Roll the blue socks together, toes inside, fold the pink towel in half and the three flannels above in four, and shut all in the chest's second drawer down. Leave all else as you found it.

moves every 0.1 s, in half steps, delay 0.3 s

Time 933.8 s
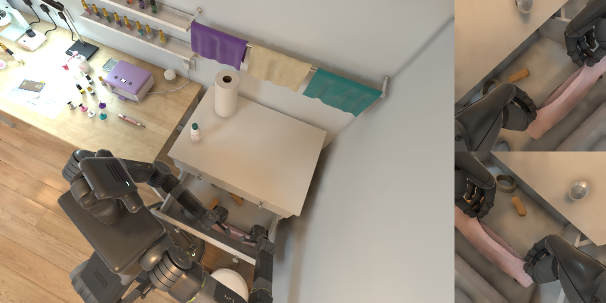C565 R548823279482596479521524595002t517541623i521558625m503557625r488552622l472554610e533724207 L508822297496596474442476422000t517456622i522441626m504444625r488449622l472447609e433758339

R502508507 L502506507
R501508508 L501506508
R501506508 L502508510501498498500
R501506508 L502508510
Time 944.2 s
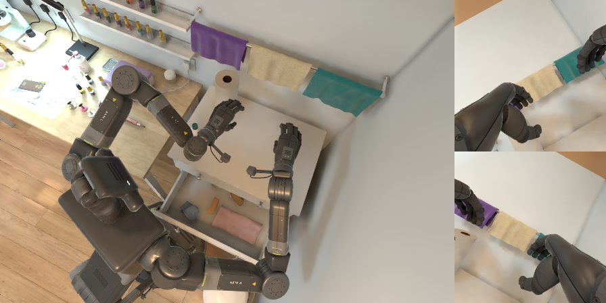C565 R557684358509564577524424561049t515515624i521579625m504579625r488580622l472582609e546715239 L518685376551564557470576442050t515485624i521421625m504421625r487420622l472419610e427657384

R519432585523504490500 L520432583520498488500
R522432584523502490500 L522432584520498488500e485496506
R521434582522502492500 L523436583520498488500e490496502
R521442573519502492500 L521442573519500489500e497498500
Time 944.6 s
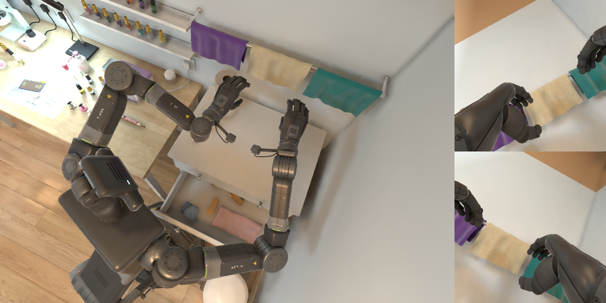C565 R561671375513551585520415548049t515515624i521579625m504579625r488580622l472582609e546714257 L523671393555552566476585453050t515485624i521421625m504421625r487420622l472419610e421656387

R517452562518502494500 L517452562516500490500
R515462545515502494500 L511462547512500492500
R509474530511502496500 L508474532508500493500
R506484515 L505484517505500497500
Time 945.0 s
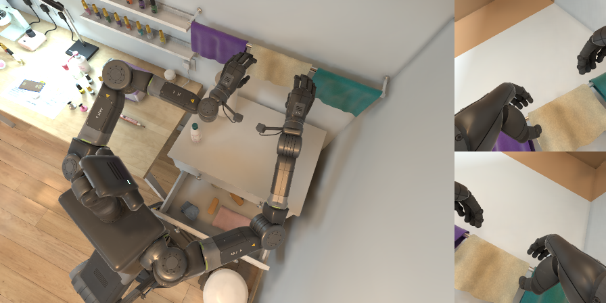C565 R566659391516539591516408537049t515515624i521579625m504579625r488580622l472582609e544708274 L528659409557539572482592464050t515485624i521421625m504421625r487420622l472419610e419655387

hold
R498496499
hold
hold
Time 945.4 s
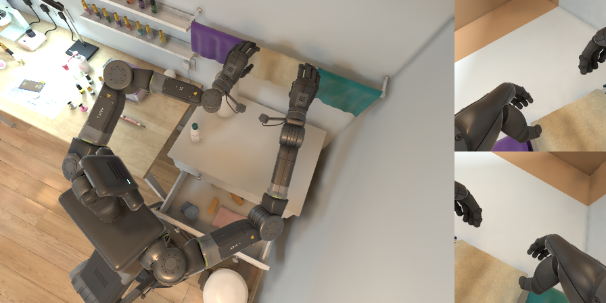C565 R568654397517533593514406531049t515515624i521579625m504579625r488580622l472582609e542704281 L530654415559534574485594469050t515485624i521421625m504421625r487420622l472419610e419656388

hold
hold
R495498496 L495498496
hold
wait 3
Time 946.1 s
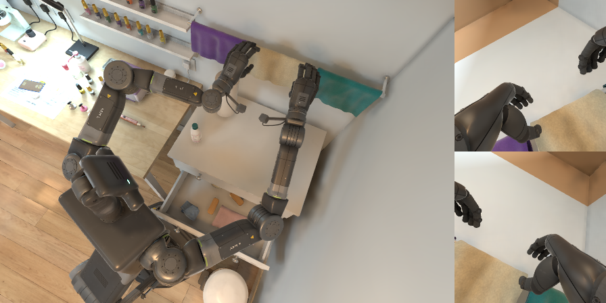C565 R568654396517533593514406531049t515515624i521579625m504579625r488580622l472582609e542704281 L529655414559533574485594469050t515485624i521421625m504421625r487420622l472419610e420656388

R499502507t500503500i500499500m500499500r500498500l501498500 L501500508t500497500i500501500m500501500r500502500l500502500
R503506518t500508500i500496500m500498500 L505504519t501493500i500503500m500502500
R509512533t500502500i500499500m500499500 L510510532t500498500i500501500m500501500l500501500
R513512541t500499500m500499500 L513514538t500501500m500501500e513512500
R511514540t500497500i500501500 L513514538
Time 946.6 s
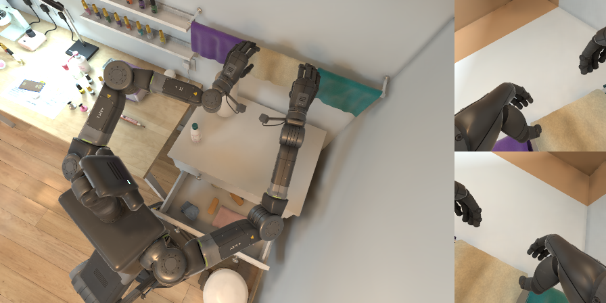C565 R568655397518533593514406531047t515516624i521578625m504579625r488579622l472581609e542704281 L530655415559533574486594469048t515484624i521422625m504421625r487421622l472420610e419657388

R509510533t500498500 L511512534
R511508527500502500500e492462519 L510510529
R513506529 L510510529
R512508530 L510510529
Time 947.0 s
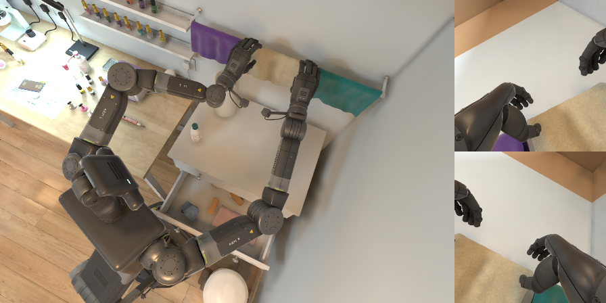C565 R571658405517533593514406531045t515517624i521577625m504578625r488578622l473580609e541698284 L533658423559534574485594469046t515483624i521422625m504422625r487422622l472420610e421659388

R509514530 L510512532
R509512528 L509508528
R503508518 L505504519
R499504507
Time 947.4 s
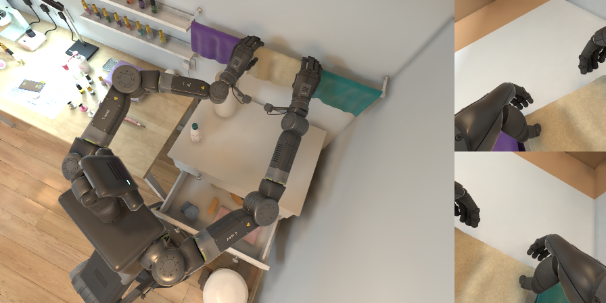C565 R574660411518533593515406531046t515516624i521577625m504577625r488578622l473580609e537696291 L535660429559534574485594469046t515483624i521422625m504423625r487422622l472420610e423662389

L498498499
hold
L498498499
hold
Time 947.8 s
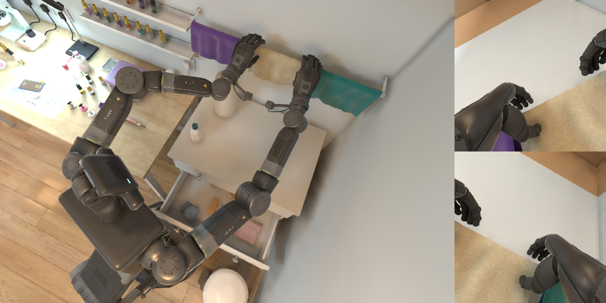C565 R575662415518533593514406531046t515516624i521577625m504577625r488578622l473580609e531698299 L536662432559534574485594469046t515483624i521422625m504423625r487422622l472420610e425664389

hold
R495496496
R494496495
hold
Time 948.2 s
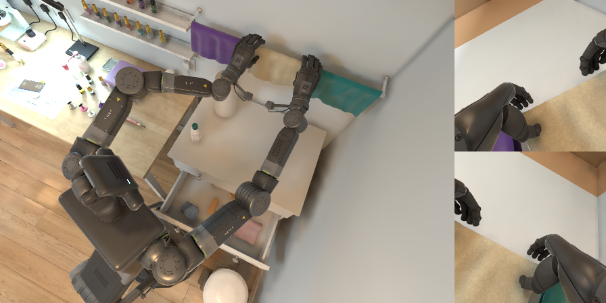C565 R575662415518533593514406531046t515516624i521577625m504577625r488578622l473580609e531698299 L537662432559533574485594469046t515483624i521422625m504423625r487422622l472420610e425664389

hold
hold
hold
hold
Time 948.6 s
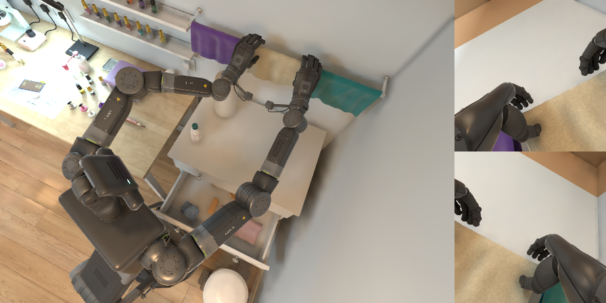C565 R575662415518533593514406531046t515516624i521577625m504577625r488578622l473580609e531698299 L537662432559533574485594469046t515483624i521422625m504423625r487422622l472420610e425664389

hold
hold
hold
hold
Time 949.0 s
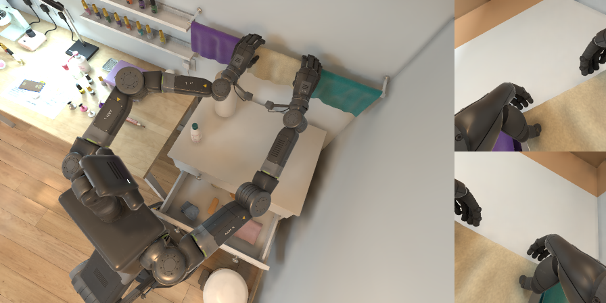C565 R575662415518533593514406531046t515516624i521577625m504577625r488578622l473580609e531698299 L537662432559533574485594469046t515483624i521422625m504423625r487422622l472420610e425664389

R497496495t500501500i500499500m500499500r500499500l500498500 Lt500499500i500501500m500501500r500501500
R497496495498500499500t500505500i500495500m500495500r500495500l500494500 L498498499498498499500t500495500i500505500m500505500r500505500l500505500
Rm500495500r500495500l500494500 Lr500505500l500509500
Rt500504500i500495500m500495500r500494500l500494500 Lt500496500i500505500m500505500r500505500l500504500
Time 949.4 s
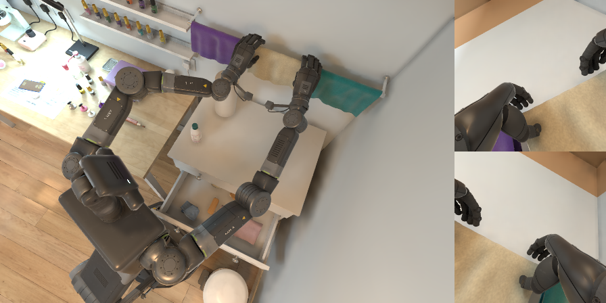C565 R575662415518533593514406531046t515516624i521577625m504577625r488578622l473580609e531698299 L537662432559533574485594469046t515483624i521422625m504423625r487422622l472420610e425664389

Rt500504500i500495500m500495500r500494500 Lt500496500i500505500m500505500r500505500l500504500
Lt500496500i500504500
Rt500499500i500499500m500499500r500497500l500498500 Lt500498500i500501500m500501500r500505500l500505500
Rt500504499i500497499m500499499r500494500l500494500 Lt500493498i500503499m500502499r500505500l500505500
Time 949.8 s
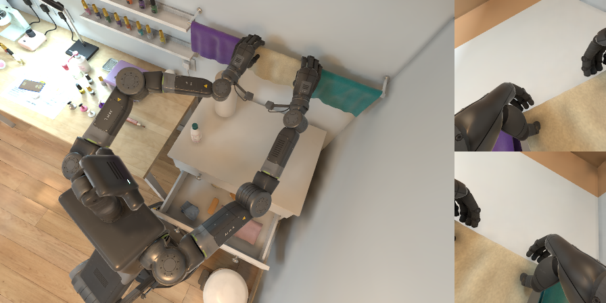C565 R575662414518534592514406532035t515521624i521571625m504571625r488572622l473572609e531698298 L537662432558534574486594468035t515478624i521428625m504428625r488428622l472427610e425665389

Rt500509498i500495499m500497499 Lt500499500i500501500m500501500r500502500l501502500
Rt501512498i500494499 Lt500496499i500502500m500501500r500503500l501503500
Rt501510498i500495499m500497500 Lt500498501i500503501m500504501r500505500l500506500
Rt501507499i500496500m500497500r500497499l500498500 Li500504500r500506500
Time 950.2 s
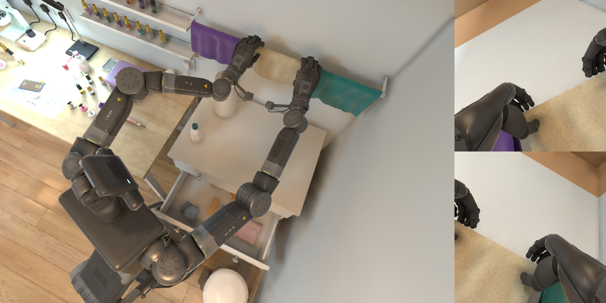C565 R575662414518534592514406532028t515525624i521567625m504568625r488565622l473568609e531698298 L537662432558534574486594468026t515473624i521432625m504432625r488434622l472432610e425665389

Rt500506499i500496500m500497500l500497500 Lt500497501i500505500m500505500r500506500l500506500
Rt500507498m500497499r500496499l500497500 Lt500495500i500506500m500506500r500507499l500506500
Rt500508498i499495499m500496499r500495500l500497500 L498498499t500494500m500506500r500507499l500506500
Li500506500m500506500r500503499l500506500
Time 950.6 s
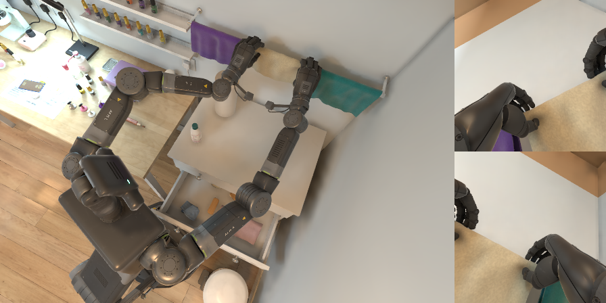C565 R575662414518534592514406532017t516532623i521562625m504565625r488564622l473565609e531698298 L537662432558534574486594468022t515472625i521436625m504435626r487438622l472438610e425665389

Rt501508498r500495499l500498500 L498500499t500497499i500507500m500507499l501506499
Rt501509498i500495499m500497500 Li500508499m501508498l501506499
Rm500497500l500499500 L500502500500500500500t500493499i500507499m501504498r501503499l500503500
Rl500499500 Lt501488498i500506498m501505498l500499500
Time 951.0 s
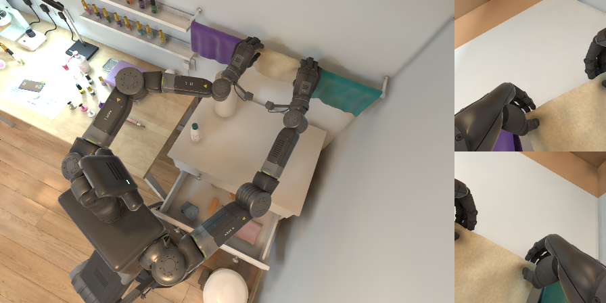C565 R575661414518534592514406531014t515533623i521561625m504563624r487562623l473561609e531698298 L536661432558534574486594468018t515473626i521440626m503439627r487440623l472446610e425664389

Rt501510497i500495498m500496499l500498500 Lt501483496i499508497m500506497r501503499
Lt501479494i499511496m500507497l500499500
hold
hold
hold
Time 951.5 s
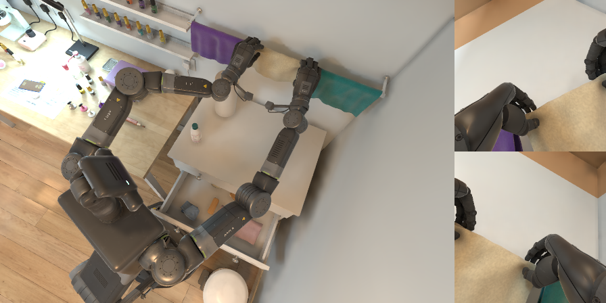C565 R575661414518534592514406531013t515533623i521560625m504562625r487562622l472559609e531698298 L536661432558533574486594469015t515472626i521442627m504441627r487441622l473449609e425665389

hold
Lr500503499
hold
Rm500497499
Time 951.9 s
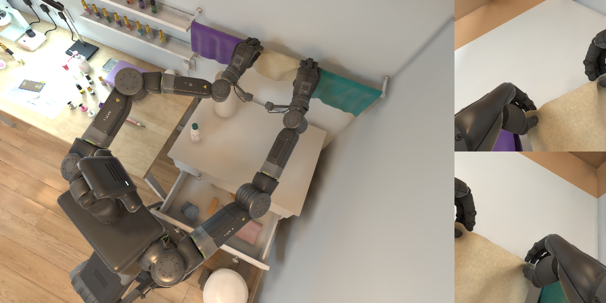C565 R575661413518534592514406531008t516536622i521557624m504561625r487560622l472558609e531698298 L536661431558533574486594469008t515466624i521445626m504442626r488441622l472448609e425664389

hold
hold
hold
hold
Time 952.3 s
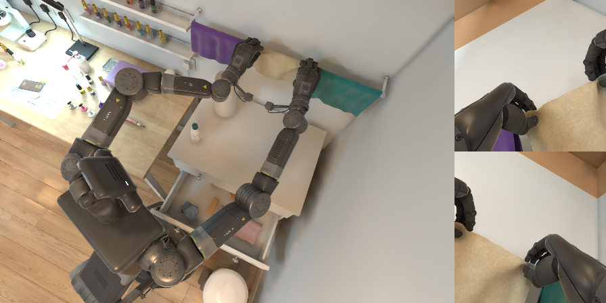C565 R575661413518534592514406531008t516536622i521557624m504561625r487560622l472558609e531698298 L536661431558533574486594469008t515466624i521445626m504442626r488441622l472448609e425664389

hold
hold
hold
R501502506500498503500t501510497i500496499m500496499 L498506512t502483494i499508496m500507497r500504499
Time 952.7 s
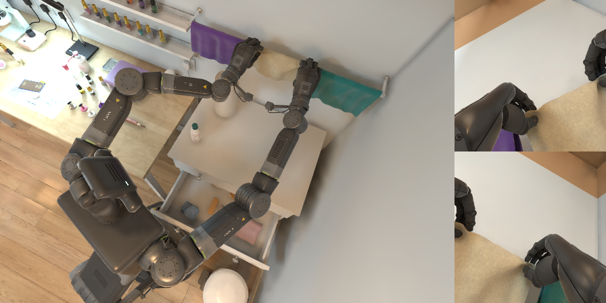C565 R575661413518534592514406531008t516536622i521557624m504561625r487560622l472558609e531698298 L536661431558533574486594469008t515466624i521445626m504442626r487441622l472448609e425664389

R499504504t502518493i499491497m501494498r501496499 L498508512500500500500t503474490i499513494m501509496r500505498
Rt502521492i499490497m501493498 Lt503471488i499515494m501510496
R497504503t502521492i499490497r501496498l500499500 L498508509r501505498
R497502503m500494497 L498506509
R499502502t502521491i500488496m500493497r500497499l500498500 L498506506t503472488i498516493m500511495l500501500
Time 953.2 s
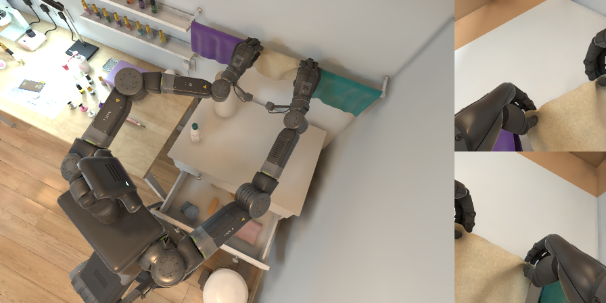C565 R575661413517533593514406531004t516538622i521556623m504559624r488560622l472558609e531698299 L536661431559533574486594469007t515465624i521446625m504442626r487441622l472448609e425665389

R497502500m500492497r500499500l500498500 L498504506
R496502499t502522490 L496504505t503472488
R496500499i499487495r500498499l500498500 L496504505e497494497
R496500499m500492497 L495504503i500517493
